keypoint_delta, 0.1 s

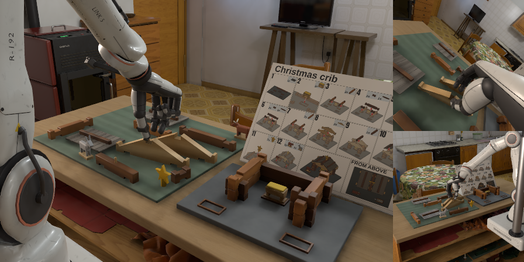R -119 405 952, -2 100 4, 48 -2 88, 32, tips 21 40 177, 34 93 178, 9 93 178, -14 57 93, -30 55 84. Base. Camera 502, 0 39 92, 100 -1 0

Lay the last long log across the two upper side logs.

R533484527502500502500501492t500502500i500499500m500498500r500500500l500501501 B500500500
